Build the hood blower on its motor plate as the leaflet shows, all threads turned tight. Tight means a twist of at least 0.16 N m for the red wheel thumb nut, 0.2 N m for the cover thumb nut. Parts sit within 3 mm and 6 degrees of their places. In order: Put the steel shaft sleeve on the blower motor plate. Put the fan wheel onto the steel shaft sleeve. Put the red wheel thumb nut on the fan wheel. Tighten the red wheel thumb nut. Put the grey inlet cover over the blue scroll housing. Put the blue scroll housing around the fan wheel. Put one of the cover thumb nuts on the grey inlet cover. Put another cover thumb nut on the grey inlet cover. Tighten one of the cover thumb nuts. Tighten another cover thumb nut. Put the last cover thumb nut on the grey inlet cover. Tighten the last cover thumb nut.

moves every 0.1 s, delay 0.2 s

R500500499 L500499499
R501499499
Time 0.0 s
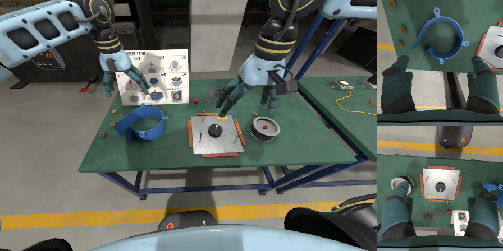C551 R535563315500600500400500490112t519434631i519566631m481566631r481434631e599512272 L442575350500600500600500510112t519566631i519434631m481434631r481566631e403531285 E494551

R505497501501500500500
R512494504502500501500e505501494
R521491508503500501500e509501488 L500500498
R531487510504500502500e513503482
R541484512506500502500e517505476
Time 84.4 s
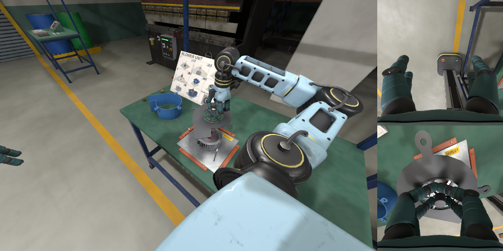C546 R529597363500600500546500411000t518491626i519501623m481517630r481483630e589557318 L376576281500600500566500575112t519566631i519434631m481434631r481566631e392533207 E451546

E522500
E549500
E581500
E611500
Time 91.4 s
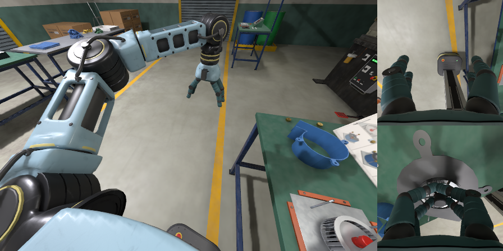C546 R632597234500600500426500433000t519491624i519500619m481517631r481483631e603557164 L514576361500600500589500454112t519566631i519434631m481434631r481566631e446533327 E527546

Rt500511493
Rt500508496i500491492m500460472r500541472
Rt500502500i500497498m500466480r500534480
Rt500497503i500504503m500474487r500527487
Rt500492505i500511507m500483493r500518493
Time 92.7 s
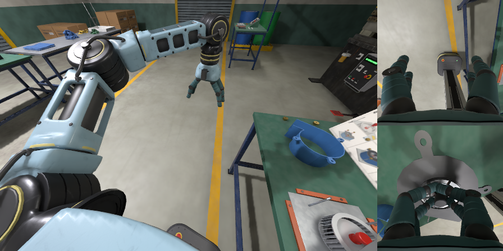C546 R632597234500600500426500433000t519491625i519500619m481518631r481483630e603557165 L514576361500600500589500454112t519566631i519434631m481434631r481566631e447533327 E527546

Rt500518490i500481487
Ri500481487
Ri500480487
Ri500481486
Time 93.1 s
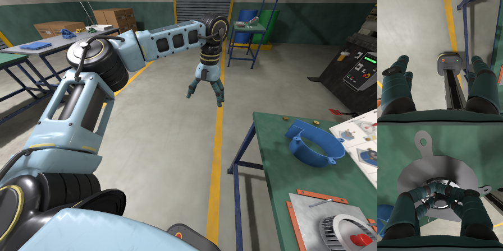C546 R632597234500600500426500433000t518491626i519499620m481518631r481483630e603557164 L514576361500600500589500454112t519566631i519434631m481434631r481566631e446533326 E527546

Rt500517489
R498499501t500517489i500482485
Ri500483485
Rt500516490i500484486
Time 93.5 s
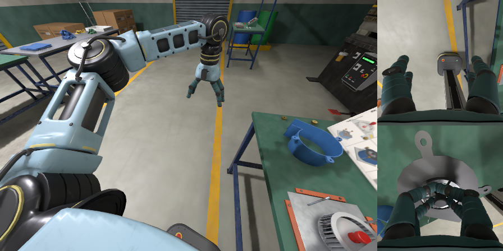C546 R632597234500600500426500433000t519491626i519499621m481518631r481483630e603557164 L514576361500600500589500454112t519566631i519434631m481434631r481566631e447533327 E527546

Rt500515490i500485486
Rt500514490
Rt500513491i500486487
hold
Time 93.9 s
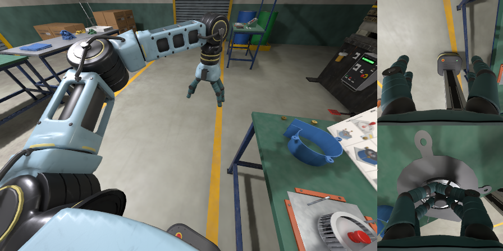C546 R632598234500600500426500433000t519491625i519499619m481518631r481483630e603557164 L514576361500600500589500454112t519566631i519434631m481434631r481566631e446533327 E527546

Rt500512492i500487488
Rt500511492i500488488
Rt500511493
Rt500507497i500493495m500461475r500538475
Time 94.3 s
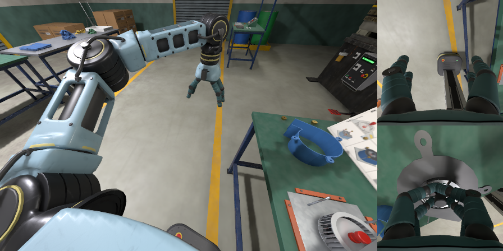C546 R632597234500600500426500433000t519491624i519499618m481518631r481483630e603557164 L514576361500600500589500454112t519566631i519434631m481434631r481566631e447533327 E527546

Rt500501500i500500501m500468482r500531482
Rt500496504i500507505m500476489r500523489
Rt500491506i500514508m500485495r500514495
Rt500486507i500521510m500495499r500504499
Rt500499501i500503503m500480492r500519492
